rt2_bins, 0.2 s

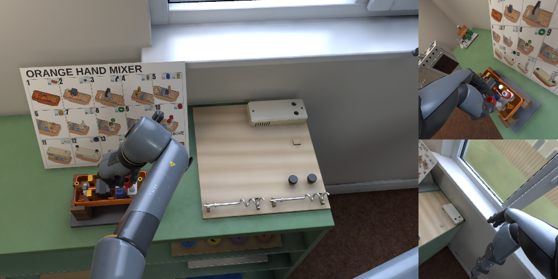R 421 -331 405, 0 0 -100, 100 0 0, 96, tips 17 -13 122, 29 106 123, 6 107 125, -18 107 121. L 552 366 169, -12 -12 -98, -50 -85 17, 12, tips 17 -34 123, 25 -63 125, 6 -62 124, -13 -42 57. Camera 104 381 1011, 48 -24 -84, -41 -91 4

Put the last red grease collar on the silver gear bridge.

0 128 128 128 128 128 128 0 128 128 128 128 128 128 128 128 128 128 128 128 129 127 127 128 127 128 255 128 128 128 128 128 128 128 128 128 128 128 128
